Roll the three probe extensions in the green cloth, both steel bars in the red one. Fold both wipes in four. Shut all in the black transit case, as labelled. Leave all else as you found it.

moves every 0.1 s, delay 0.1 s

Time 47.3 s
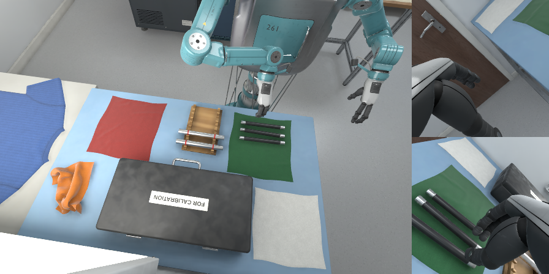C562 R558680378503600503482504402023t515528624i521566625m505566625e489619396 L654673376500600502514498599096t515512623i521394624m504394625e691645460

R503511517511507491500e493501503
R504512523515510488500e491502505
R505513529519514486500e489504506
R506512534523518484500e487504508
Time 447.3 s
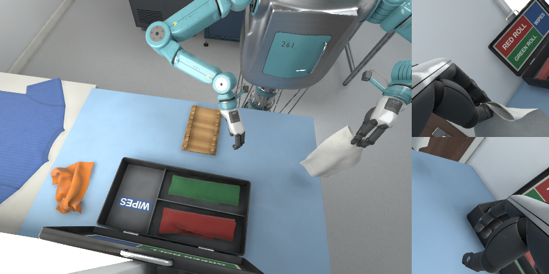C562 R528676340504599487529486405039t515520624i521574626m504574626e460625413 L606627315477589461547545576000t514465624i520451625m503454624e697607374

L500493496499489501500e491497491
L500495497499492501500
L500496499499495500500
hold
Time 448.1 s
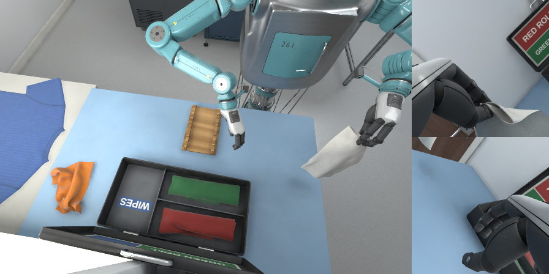C562 R528676340504599487529486405039t515520624i521574626m504574626e460625413 L606623313482588456533547582000t514465624i520452625m503454624e694606371

hold
hold
hold
hold
B500499500
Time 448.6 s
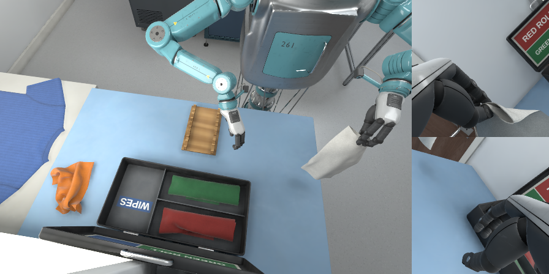C562 R528676340504599487529486405039t515520624i521574626m504574626e460625413 L606623313482588456533547582000t514465624i520452625m503454624e694606371

B500494498
B499484494
B499473490
B498463486
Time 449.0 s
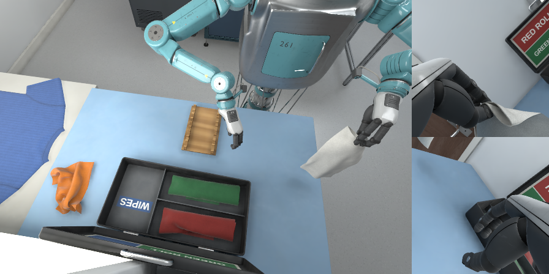C562 R523676341503599487528486405039t515520624i521574626m504574626e453625416 L601624313481588457534547581000t514465624i520452625m503454624e686606369

L497500500 B498454482
B497446480
B497441478
B497437476
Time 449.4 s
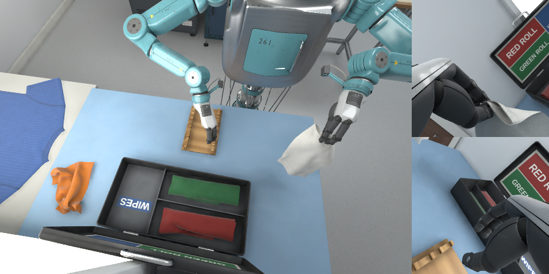C562 R495676348503599486522486403039t515520624i521574626m504574626e428625427 L571624315479588458539547579000t514465624i520452625m503454624e658606366

B497436476
B496437476
B496440477
B497444479
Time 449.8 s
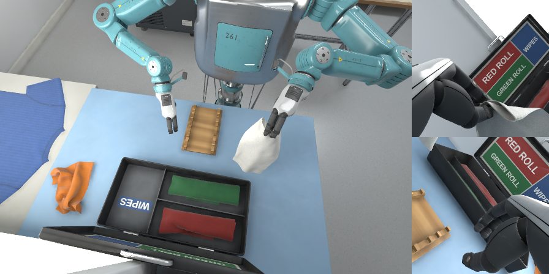C562 R459677359502599486515486402039t515520624i521574626m504574626e399625443 L533624321476588459545547576000t514465624i520452625m503454624e624606365

B498451482
B498459484
B498468487
B499478492
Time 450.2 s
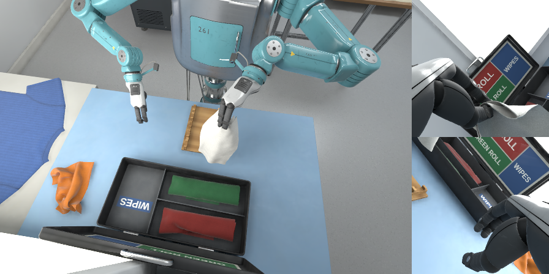C562 R434677369501599486509486401039t515520624i521574626m504574626e380625455 L505624327474588461549547573000t514465624i520452625m503454624e601606366

B500489496
B501495498
B503490496
B507479492
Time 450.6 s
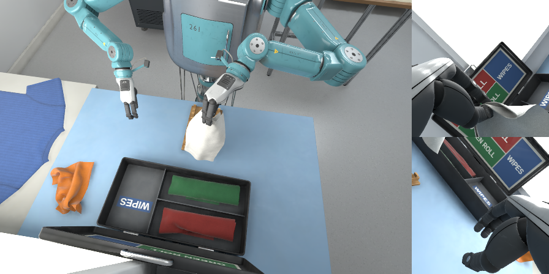C562 R428676371501599486508486401039t515520624i521574626m504574626e376625457 L499624328473588461550547573000t514465624i520452625m503454624e595606365

B510467487
B512457483
B514450481
B515445479
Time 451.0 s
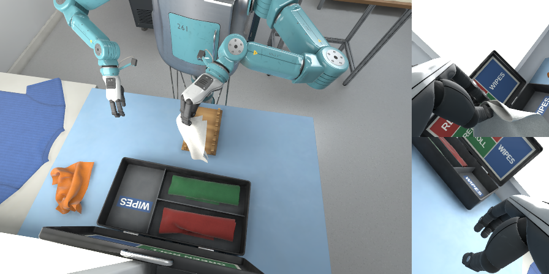C562 R408676375500599486504486401039t515520624i521574626m504574626e357625463 L477624328471588462553547570000t514465624i520452625m503454624e572606361

B516441477
B517438476
B518438476
B517440476
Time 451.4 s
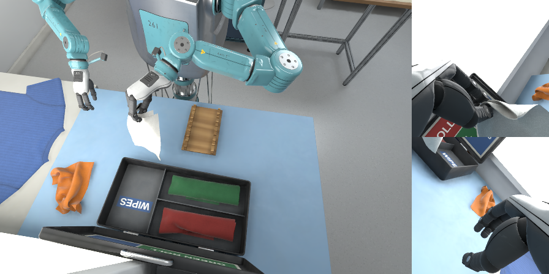C562 R374676383499599486497486401039t515520624i521574626m504574626e330625475 L439624332469588465558547566000t514465624i520452625m503454624e537606357

B515444478
B514450480
B512458483
B510466487
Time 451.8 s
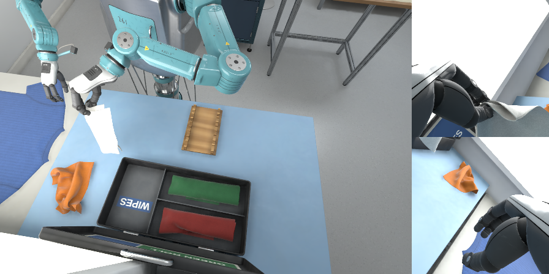C562 R344676392499599486490486401039t515520624i521574626m504574626e307625487 L406623337467588467562547562000t514465624i520452625m503454624e506606356

B507476491
B504487494
hold
hold
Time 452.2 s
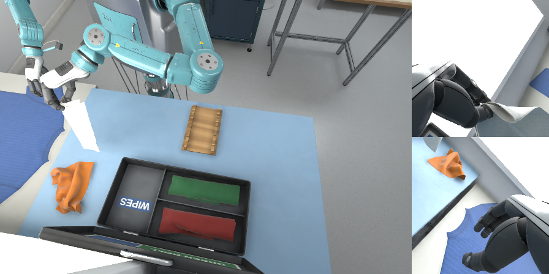C562 R332677397498599486487486402039t515520624i521574626m504574626e301625491 L393623340466588467564547561000t514465624i520452625m503454624e497606356

hold
hold
hold
hold
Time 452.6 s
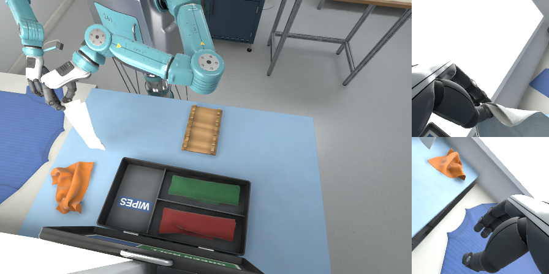C562 R333676396498599486487486402039t515520624i521574626m504574626e301625490 L394623339466588467564547561000t514465624i520452625m503454624e497606356

hold
hold
hold
hold
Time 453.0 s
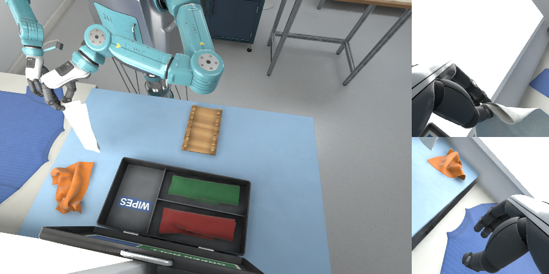C562 R333676396498599486487486402039t515520624i521574626m504574626e301625490 L394624339466588468564547561000t514465624i520452625m503454624e497606356

hold
hold
hold
hold
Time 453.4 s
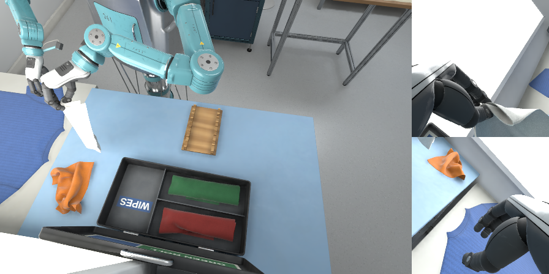C562 R333676396498599486487486402039t515520624i521574626m504574626e301625490 L394624339466588468564547561000t514465624i520452625m503454624e497606356

hold
hold
hold
hold
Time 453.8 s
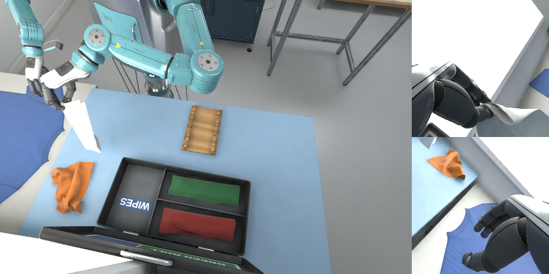C562 R333676396498599486487486402039t515520624i521574626m504574626e301625490 L394624339466588468564547561000t514465624i520452625m503454624e497606356

hold
hold
hold
hold
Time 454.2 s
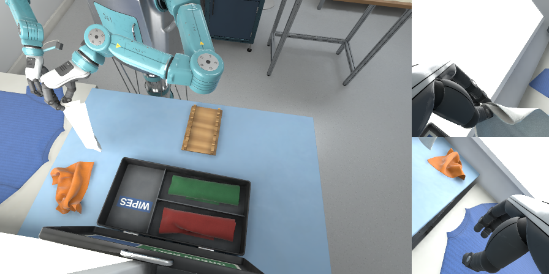C562 R333676396498599486487486402039t515520624i521574626m504574626e301625490 L394624339466588468564547561000t514465624i520452625m503454624e497606356

hold
hold
hold
hold
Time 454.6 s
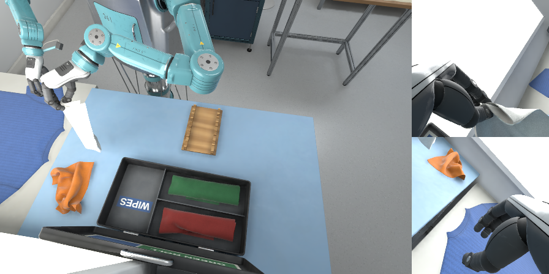C562 R333676396498599486487486402039t515520624i521574626m504574626e301625490 L394624339466588468564547561000t514465624i520452625m503454624e497606356

hold
hold
L503500499500499500500
L507500497500497500500
L512500494500495500500
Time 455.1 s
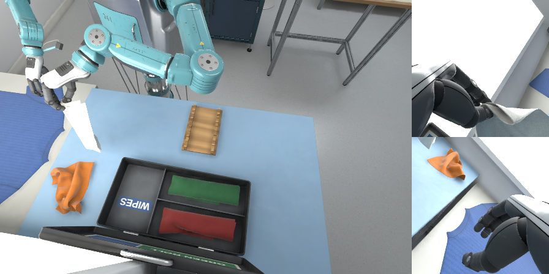C562 R333676396498599486487486402039t515520624i521574626m504574626e301625490 L395624339466588467563547561000t514465624i520452625m503454624e498606356

L516500492500494500500
L519500491500493500500
L521500491500492500500
L522500490500492500500
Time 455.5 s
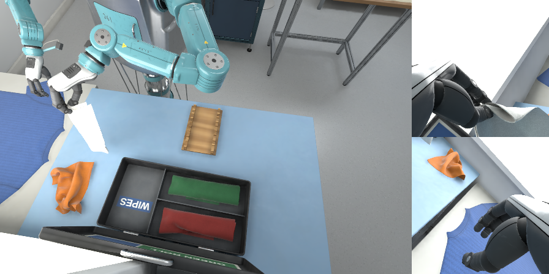C562 R333676396498599486488486402039t515520624i521574626m504574626e301625490 L402623335469588464557547567000t514465624i520452625m503454624e503606358

L522500490500492500500
L522500490500491499500
L522500490500491499500
L522500489500491500500
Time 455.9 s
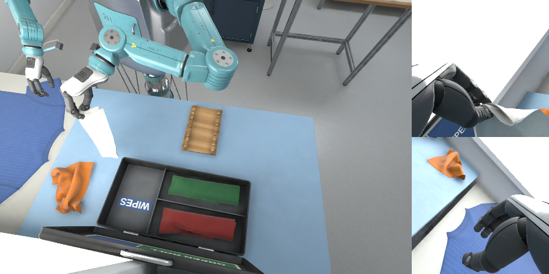C562 R333676396498599486488486402039t515520624i521574626m504574626e301625490 L411624331474588461548547574000t514465624i520452625m503454624e509606360

L522500489500491500500e515496506
L522500490500492500500e513494506
L522500490500492500500
L522500490500491500500
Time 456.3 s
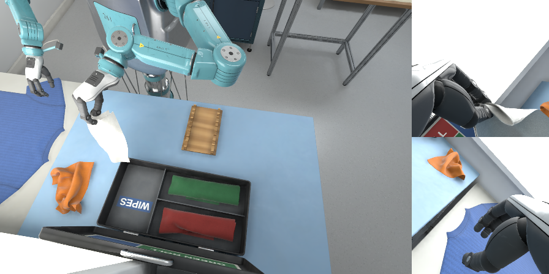C562 R333677396498599486488486402039t515520624i521574626m504574626e301625490 L421624326479588458539547579000t514465624i520452625m503454624e514604363

L522500489500491500500
L520500487500492500500
L518501483501492499500
L513502480501492499500
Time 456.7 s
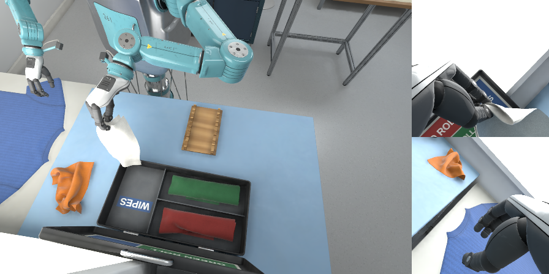C562 R333676396498599486488486402039t515520624i521574626m504574626e301625490 L430624321484588455528547584000t514465624i520452625m503454624e518604365

L510502478501493500500
L507502477501494500500
L506503476501495499500
L505506477502495499500
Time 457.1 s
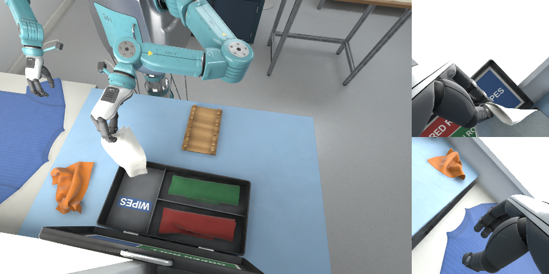C562 R333676396498599486487486402039t515520624i521574626m504574626e301625490 L435625311490589456520545587000t514465624i520452625m503454624e517604364

L505510480502495500500
L503514487502497500500
L501516494502499499500
L501513498e500500500
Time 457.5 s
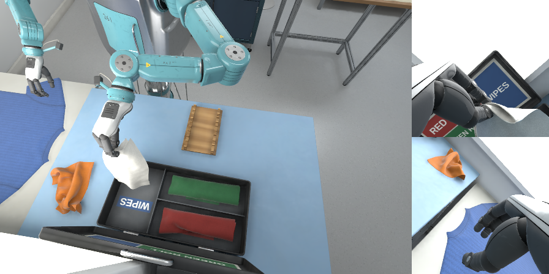C562 R333676396498599486487486402039t515520624i521574626m504574626e301625490 L436629304493591459516542589000t514465624i520452625m503454624e515606363

L501510499501500500500
hold
hold
hold
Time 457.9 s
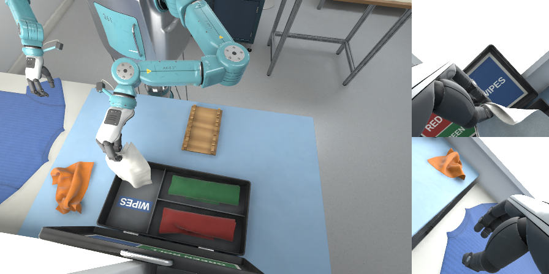C562 R333676396498599486488486402039t515520624i521574626m504574626e301625490 L437633304493591460516541590000t514465624i520452625m503454624e515606364

hold
hold
hold
hold
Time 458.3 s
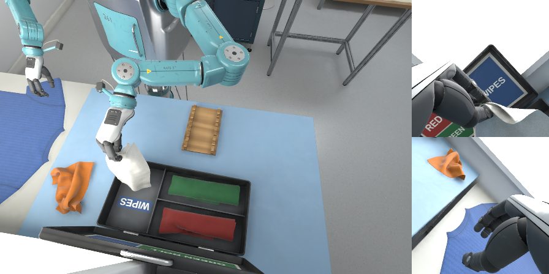C562 R333676396498599486488486402039t515520624i521574626m504574626e301625490 L437633304493591460516541590000t514465624i520452625m503454624e515606364

hold
hold
hold
hold
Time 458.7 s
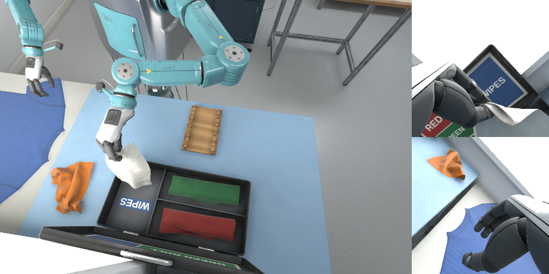C562 R333676396498599486487486402039t515520624i521574626m504574626e301625490 L437633304493591460516541590000t514465624i520452625m503454624e515606364

hold
hold
hold
hold
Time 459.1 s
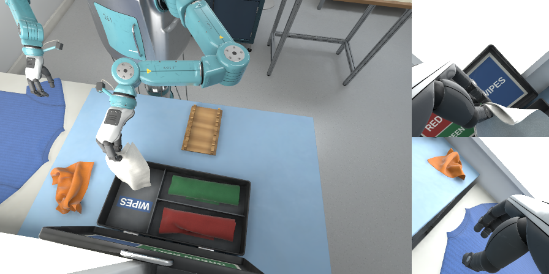C562 R333676396498599486487486402039t515520624i521574626m504574626e301625490 L437633304493591460516541590000t514465624i520452625m503454624e515606364

hold
hold
hold
R503500498500499500500 L499501500501500500500
R506500496500497500500
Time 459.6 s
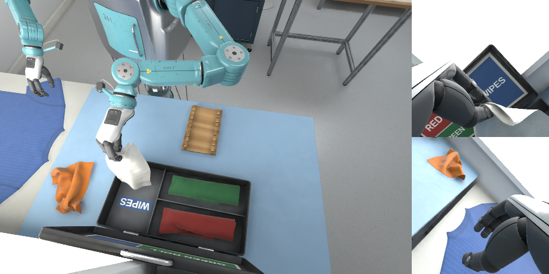C562 R334676396498599486488486402039t515520624i521574626m504574626e301625490 L436633304493591460516540590000t514465624i520452625m503454624e515606364

R509499494499495500500 L500501499502500500500
R512499493499493500500 L500502499503500500500
R515499491499492500500 L500503500504500499500
R517499489499491499500 L500503499504500499500
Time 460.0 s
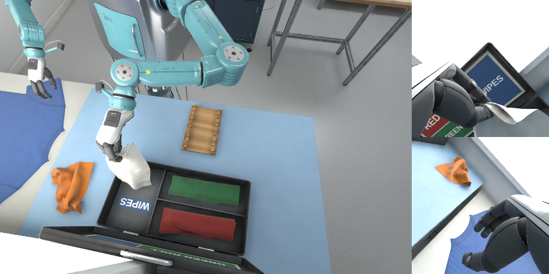C562 R339676393499599485497485401039t515520624i521574626m504574626e301627487 L436634304493593464516537592000t514465624i520452625m503454624e515606363

R517499489499491499500 L500503499504500499500
R518499489499490500500 L500502499503500500500
R518499489499490500500 L500502499503500500500
R518499489499491500500 L500503499504500499500
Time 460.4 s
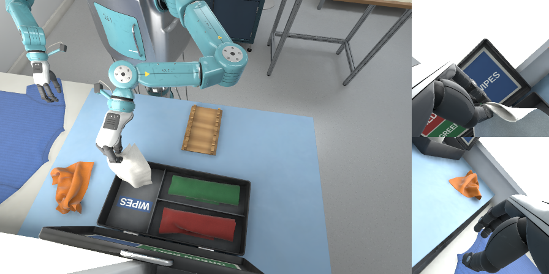C562 R346676388502599484512484402039t515520624i521574626m504574626e302629481 L436635303494595469516532593000t514465624i520452625m503454624e514606363

R517499489499491500500 L500503499504500499500
R517499489499490500500 L500503499504500499500
R517499489499490499500 L500503499504500499500
R518499488499491499500 L499503499504500500500
